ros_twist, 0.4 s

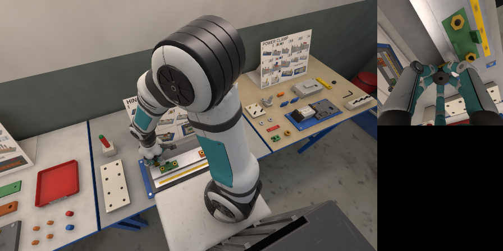R 367 175 83, 0 -1 -100, -12 99 -1, 30, tips 0 -22 146, 22 -8 146, 15 19 146, -13 19 146, -20 -7 146. Base. Head -23 55. Camera 6 159 818, 52 -23 -82, -40 -92 0

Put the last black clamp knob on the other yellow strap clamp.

twist: {linear: {x: -0.002, y: -0.003, z: 0.000}, angular: {x: 0.01, y: 0.00, z: -1.95}}
gripper: {position: 0.015}
thumb: {thumb_x: 0.000, thumb_y: 0.000, thumb_z: 0.000}
index: {index_x: 0.000, index_y: 0.000, index_z: 0.000}
middle: {middle_x: 0.000, middle_y: 0.000, middle_z: 0.000}
ring: {ring_x: 0.000, ring_y: 0.000, ring_z: 0.000}
little: {little_x: 0.000, little_y: 0.000, little_z: 0.000}
cmd_vel: {linear: {x: 0.000, y: 0.000}, angular: {z: 0.000}}
head: {pan: 0.00, tilt: 0.00}
